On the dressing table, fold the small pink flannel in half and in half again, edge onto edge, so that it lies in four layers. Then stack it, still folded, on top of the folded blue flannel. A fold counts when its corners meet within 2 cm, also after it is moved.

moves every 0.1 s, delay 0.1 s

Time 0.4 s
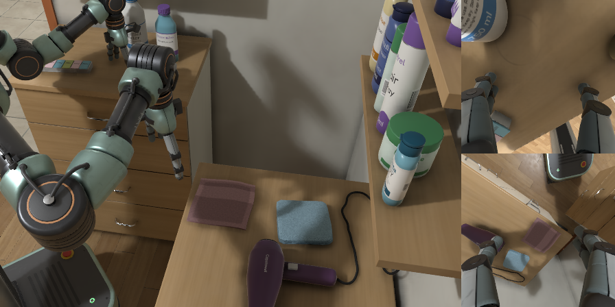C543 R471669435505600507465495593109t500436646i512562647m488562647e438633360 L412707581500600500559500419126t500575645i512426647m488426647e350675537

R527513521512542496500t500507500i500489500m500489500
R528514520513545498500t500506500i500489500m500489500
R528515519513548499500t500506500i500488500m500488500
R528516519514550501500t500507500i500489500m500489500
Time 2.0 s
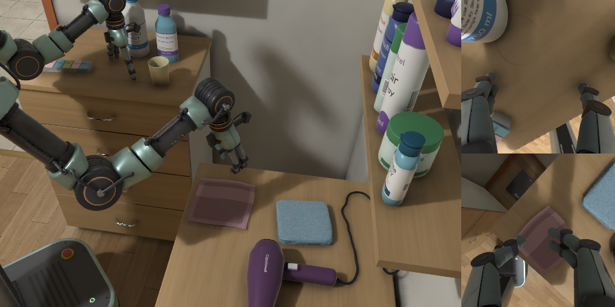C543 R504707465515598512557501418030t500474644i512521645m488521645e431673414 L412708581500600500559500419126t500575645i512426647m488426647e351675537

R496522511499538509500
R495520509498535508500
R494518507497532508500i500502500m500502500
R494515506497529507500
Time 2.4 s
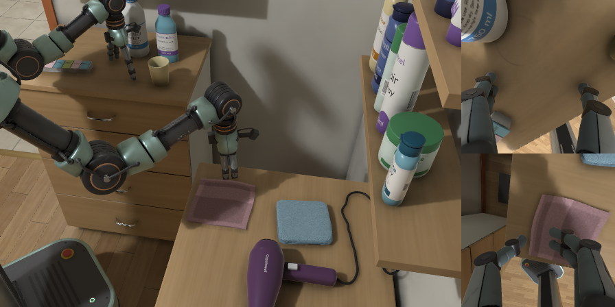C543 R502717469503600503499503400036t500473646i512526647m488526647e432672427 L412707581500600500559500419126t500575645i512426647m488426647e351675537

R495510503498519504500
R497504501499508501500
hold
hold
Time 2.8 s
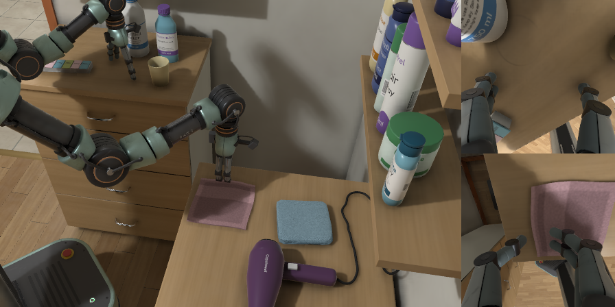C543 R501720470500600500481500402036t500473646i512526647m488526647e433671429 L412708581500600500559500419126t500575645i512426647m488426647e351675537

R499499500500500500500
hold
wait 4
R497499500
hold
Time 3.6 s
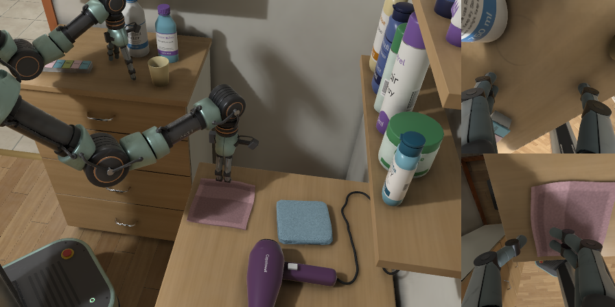C543 R501720470500600500481500402036t500473646i512526647m488526647e433671429 L412707581500600500559500419126t500575645i512426647m488426647e351675537

hold
hold
R502508498
R505517497500499500500
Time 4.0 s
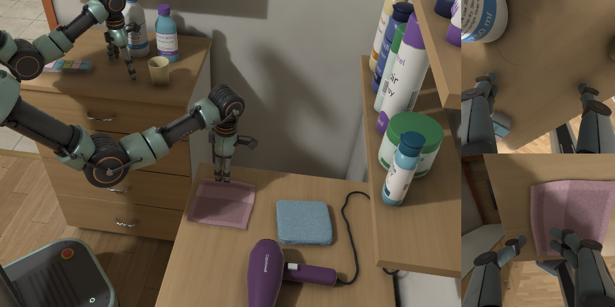C543 R501720470500600500481500402036t500473646i512526647m488526647e433671429 L412707581500600500559500419126t500575645i512426647m488426647e351675537

R504521497
R501519499
R498511500
R498503501
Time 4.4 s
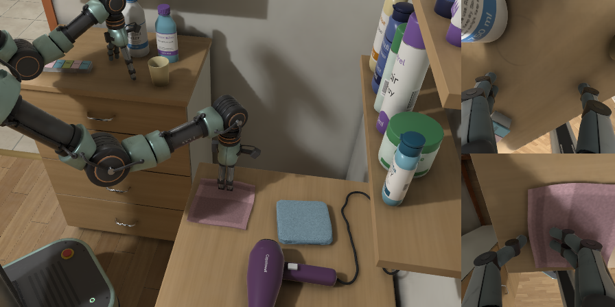C543 R503728469499600500482500402036t500473646i512526647m488526647e433670429 L412707581500600500559500419126t500575645i512426647m488426647e351675537

hold
hold
hold
R499501500
R498504500
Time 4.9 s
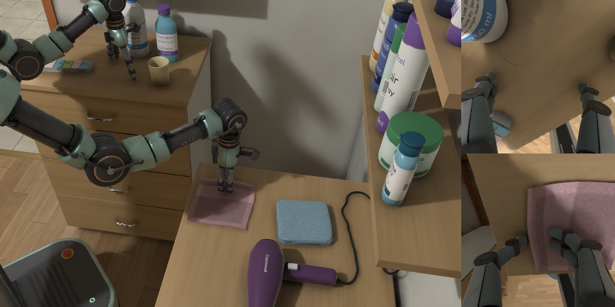C543 R502729469500600500482500402036t500473646i512526647m488526647e433671430 L412707581500600500559500419126t500575645i512426647m488426647e351675537

R498505500
R499499500
hold
hold
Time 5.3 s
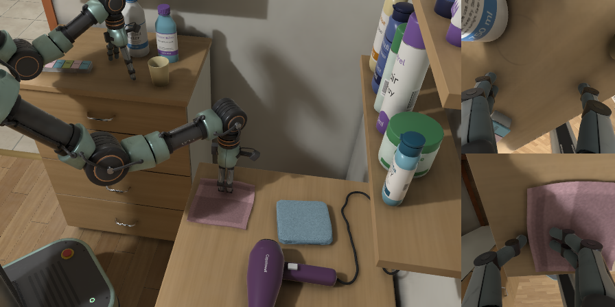C543 R502730469500600500482500402036t500473646i512526646m488526646e433670430 L412707581500600500559500419126t500575645i512426647m488426647e351675537

hold
hold
hold
R498501500t500506499i500495500m500495500
R498503500
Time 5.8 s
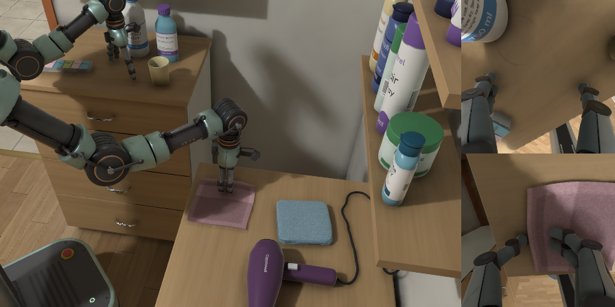C543 R503730469500600500482500402035t500474646i512526646m488526646e433671430 L412707581500600500559500419126t500575645i512426647m488426647e351675537

Rt500506500
Rt500504500i500496500m500496500
Rt500504500i500496500m500496500
Rt500505500i500496500
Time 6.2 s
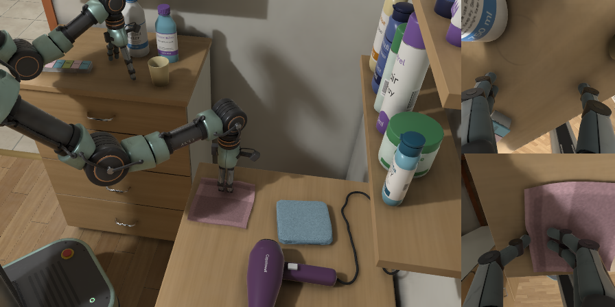C543 R502730469500600500482500402025t500480645i512522646m488522646e433670430 L412707581500600500559500419126t500575645i512426647m488426647e351675537

Ri500496500m500496500
Rt500504500i500496500
Rt500505500i500496501m500497501
Rm500497501
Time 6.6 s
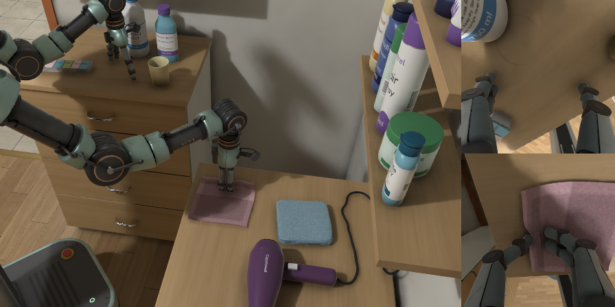C543 R503730469500600500482500402015t500485645i512517646m488518646e433670430 L412707581500600500559500419126t500575645i512426647m488426647e351675537

Rt500505500i500496500m500497500
Rt500505500i500495500m500496500
Rt500505500i500495500m500495500
Rt500505500i500496500
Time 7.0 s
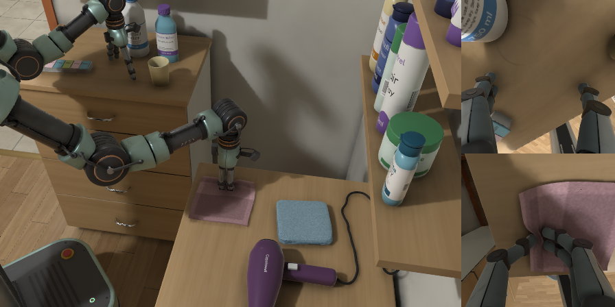C543 R503730469500600500482500402007t500490645i512514646m488515646e433670430 L412707581500600500559500419126t500575645i512426647m488426647e351675537

Rt500505500i500495500m500496500
Rt500505500i500495500m500496500
Rt500506499m500496500
R498501499t500502499i500499500m500495500
R497493496i500500499m500495500
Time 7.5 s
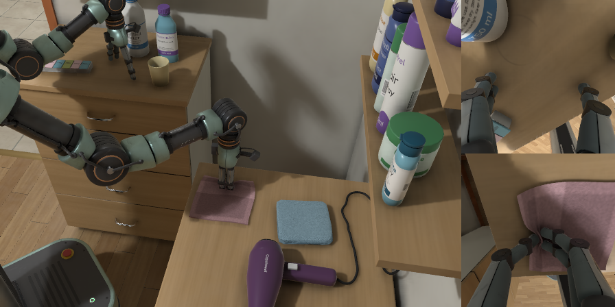C543 R503730469500600500482500402002t500493647i512512647m488512647e433670430 L412707581500600500559500419126t500575645i512426647m488426647e351675537

R496483491m500494500
R495478484m500494499
R494479479m500493499
R493486474m500492499
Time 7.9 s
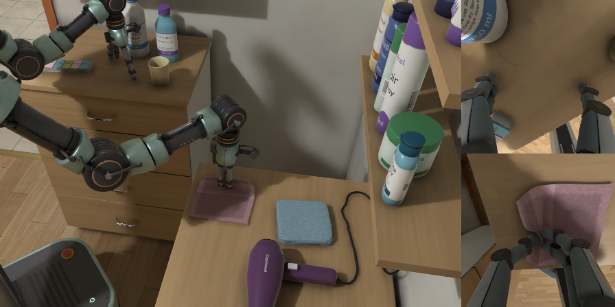C543 R502724465500600500482500402002t500492647i512513647m488509648e432672425 L412708581500600500559500419126t500575645i512426647m488426647e351675537

R492492472
R491500472t500505498i500498500m500495498
R492506473t500510496i500494499m500492496
R494512477t500515493i500491497m500489494
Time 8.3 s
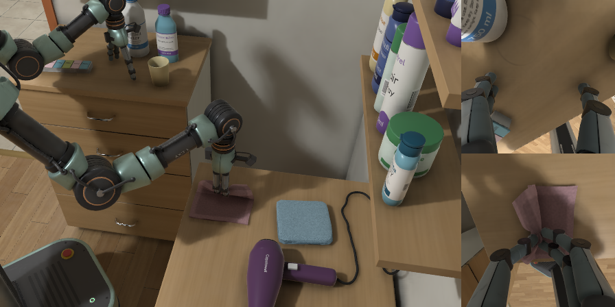C543 R498721452500600500482500402001t500491647i512512647m488507648e430674410 L412707581500600500559500419126t500575645i512426647m488426647e351675537

R495514483t500516492i500490496m500487494
R496510491t500516492
hold
R499500500
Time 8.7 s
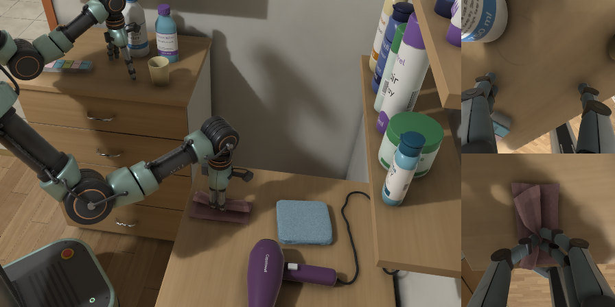C543 R497726446500600500482500402000t500493646i512510646m488507648e428675406 L412707581500600500559500419126t500575645i512426647m488426647e351675537

hold
hold
hold
R500499506
R501499512
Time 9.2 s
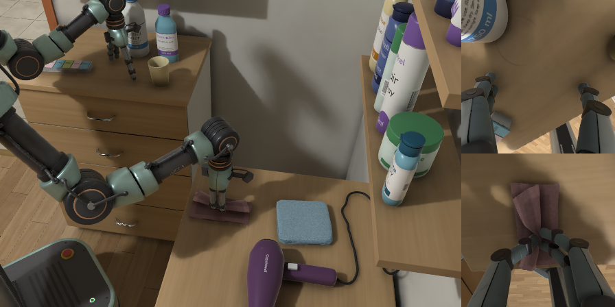C543 R497726446500600500482500402000t500493646i512510646m488507648e428675406 L412707581500600500559500419126t500575645i512426647m488426647e351675537

R500499510
hold
hold
hold
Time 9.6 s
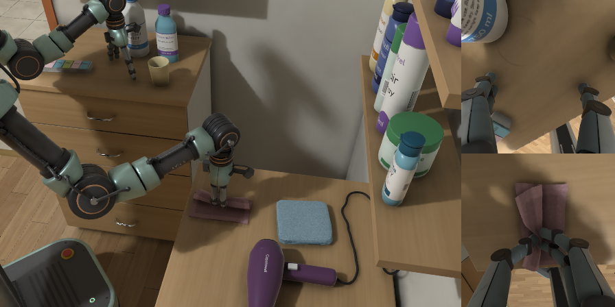C543 R498726450500600500482500402000t500493646i512510646m488507648e429675410 L412708581500600500559500419126t500575645i512426647m488426647e351675537

R499499499500496500500
R499499498500492500500
R498499498500492500500
R498499498500493500500
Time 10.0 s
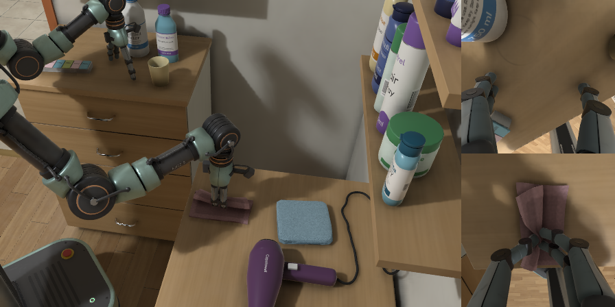C543 R498726449500600500487500401000t500493646i512510646m488507648e429675409 L412707581500600500559500419126t500575645i512426647m488426647e351675537

hold
R499499500500498499500
hold
hold
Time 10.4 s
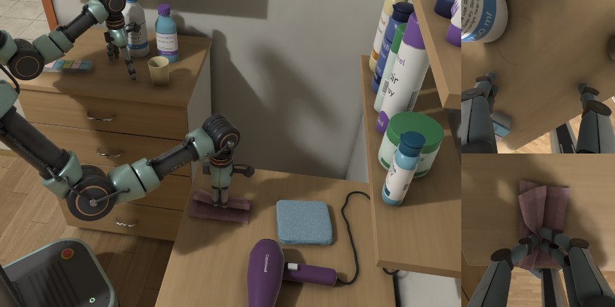C543 R498726448500600500494500400000t500493646i512510646m488507648e429675409 L412707581500600500559500419126t500575645i512426647m488426647e351675537

hold
R498498499t500512494i500494497m500489495
R498497499t500499497i500502499m500501497
R498496498t500485499i500512500m500514499
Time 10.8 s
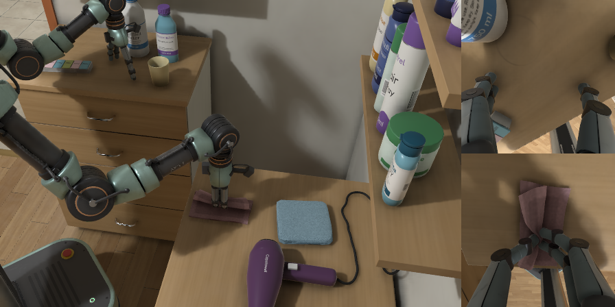C543 R498726448500600500494500400000t500493646i512510646m488507648e428675408 L412707581500600500559500419126t500575645i512426647m488426647e351675537

R498495497t500480500i500515501m500518499
R497489490t500480501i500515501m500519500
R496483485500498500500t500490500i500508500m500510500
R497483486500486500500i500503500
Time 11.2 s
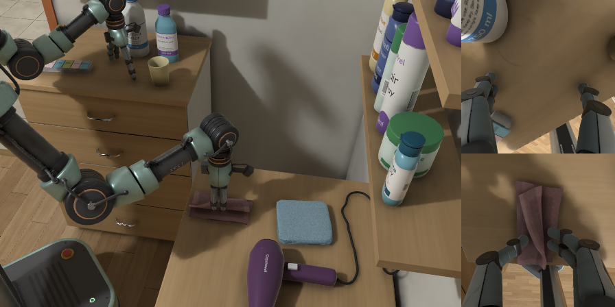C543 R497722445500600500494500400034t500474646i512525647m488524646e429674406 L412708581500600500559500419126t500575645i512426647m488426647e351675537

R498486492500474500500
R499489497500468500500
R500491501500467500500
R501494504500466500500
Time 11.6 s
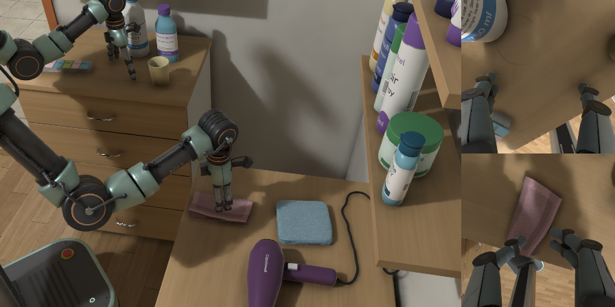C543 R497717442500600500538500407037t500473645i512526646m488526646e430672400 L412708581500600500559500419126t500575645i512426647m488426647e351675537

R502498506500466500500
R502502507499465500500
R501504506499466500500
R500505506500466500500
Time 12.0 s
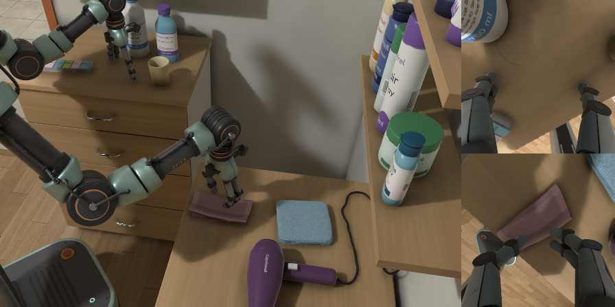C543 R498717445500600500574500433037t500473645i512526646m488526646e431672403 L412707581500600500559500419126t500575645i512426647m488426647e351675537

R500506505500466500500
R500506504500469500500
R500506504500475500500
R499504502500485500500
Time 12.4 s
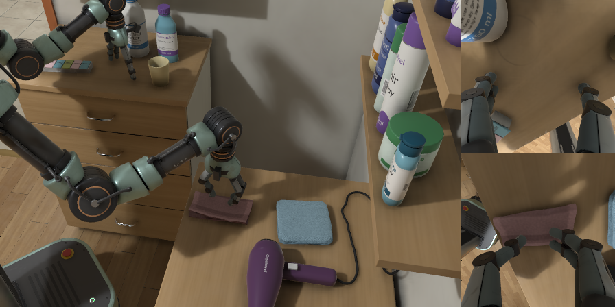C543 R499720447499600500596500474037t500473645i512526646m488526646e431673407 L412707581500600500559500419126t500575645i512426647m488426647e351675537

hold
R498500500
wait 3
R499499500
hold
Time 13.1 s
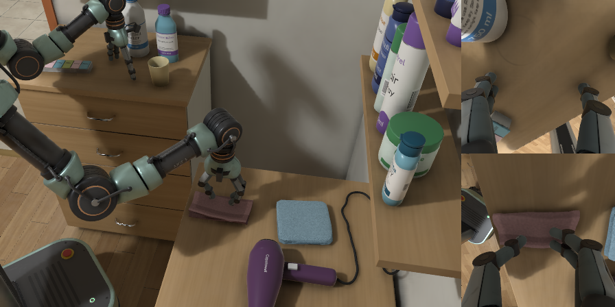C543 R499721447499600500598501482037t500473645i512526646m488526646e430673407 L412707581500600500559500419126t500575645i512426647m488426647e351675537

hold
R498509498500502499500t500493500i500507500m500507500
R498518496500503499500
R498521497500503500500
R499518499
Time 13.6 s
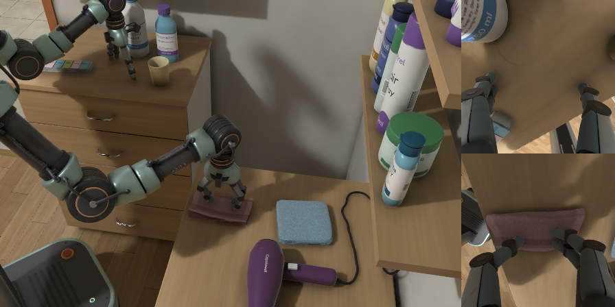C543 R498726446500600500598500479047t500467645i512531647m488531646e429674407 L412707581500600500559500419126t500575645i512426647m488426647e351675537

R498511500
hold
hold
hold
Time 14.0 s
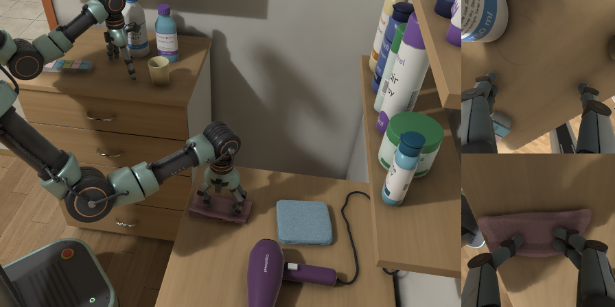C543 R498729446500600500598500478049t500466645i512532646m488533646e429675408 L412707581500600500559500419126t500575645i512426647m488426647e351675537

Rt500504500i500496500m500496500
hold
Rt500504500m500496500
Rt500504500i500496500m500496500
Rt500504500i500496500m500496500
Rt500504500i500496500m500496500
R498502500t500504500i500496500m500496500
Rt500504500i500496500m500496500
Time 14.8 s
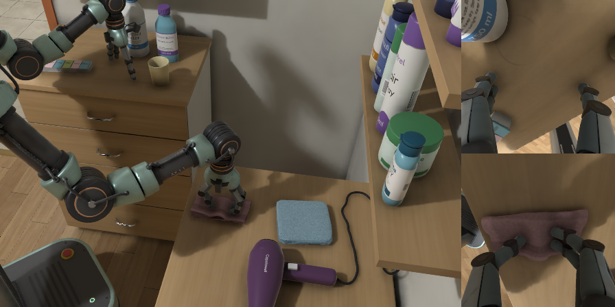C543 R499729446500600500598500478039t500472645i512528646m488527646e429675408 L412707581500600500559500419126t500575645i512426647m488426647e351675537

Rt500504500i500496500m500496500
Rt500504500i500496500m500496500
Rt500504500i500496500m500496500
Rt500504500m500496500
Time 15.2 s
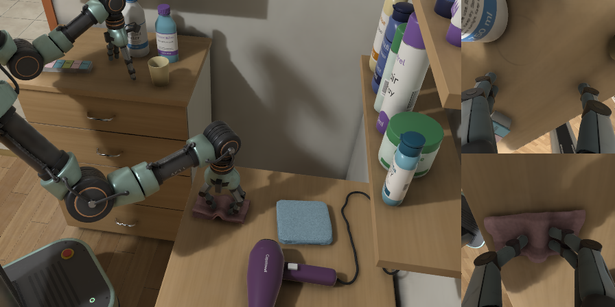C543 R499729446500600500598500478032t500475645i512524646m488524646e429675408 L412707581500600500559500419126t500575645i512426647m488426647e351675537

Rt500504500i500496500m500496500
Rt500504501m500496501
Rt500504501i500496501m500496501
Rt500505500m500496500
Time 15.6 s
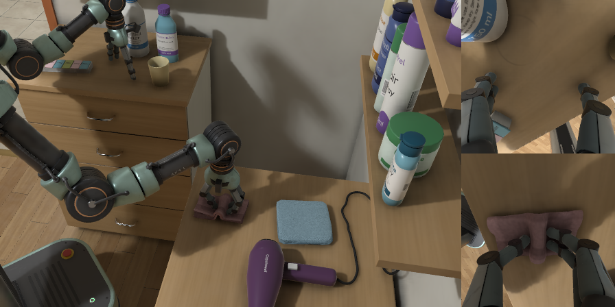C543 R499729446500600500598500478025t500479645i512521646m488521646e429675408 L412707581500600500559500419126t500575645i512426647m488426647e351675537

Rt500506500i500496501m500495500
Rt500506500i500495500m500494500
Rt500506500i500494500
Rt500506500i500494500m500494500
